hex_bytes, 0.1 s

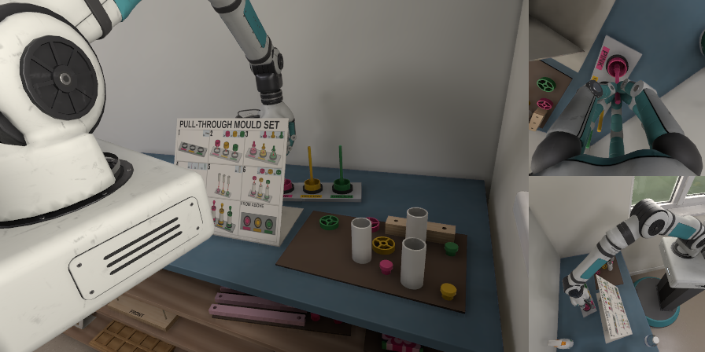R -3 359 911, 2 100 1, 69 -2 73, 7, tips 0 -10 147, 10 -3 147, 7 10 147, -7 10 147, -10 -3 148. Base. Camera 495, -6 42 90, 99 13 0

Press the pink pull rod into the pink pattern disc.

800800800800800800E918007D27FA82E7F37FF81A8298017E481C7FF7CB7EC7F9800800800
